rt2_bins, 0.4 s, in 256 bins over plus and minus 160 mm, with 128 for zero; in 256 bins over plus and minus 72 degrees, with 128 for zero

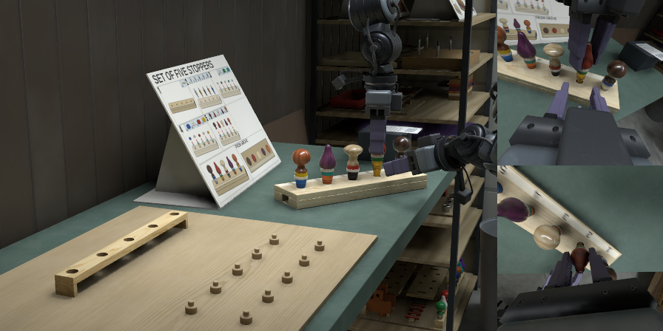R 396 -139 98, 0 0 -100, -6 -100 0, 34. L 351 -99 63, 69 -62 -36, -67 -75 0, 43. Base. Camera 370 1478 439, 18 -96 -23, -98 -18 -1

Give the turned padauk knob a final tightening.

0 127 128 116 128 129 128 134 128 128 128 128 128 128 140 128 128 128
